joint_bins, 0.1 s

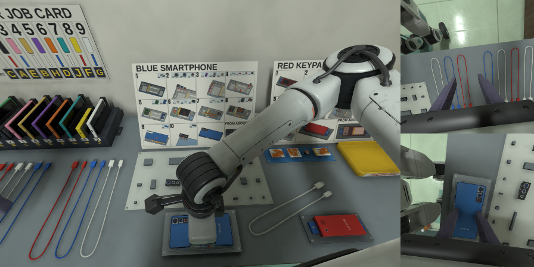R joints 90 21 -111 126 -103 73 29, 282 -59 27, 0 -1 -100, 98 -21 0, 47. L joints 118 73 -115 113 98 -89 26, 396 365 166, 0 0 -100, 20 98 0, 60. Torso joints 364. Base. Camera 147 -21 530, 66 -18 -73, -26 -97 0

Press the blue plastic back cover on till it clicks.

129 128 130 124 132 129 124 93 128 128 128 128 128 128 128 119 128 128 128 128
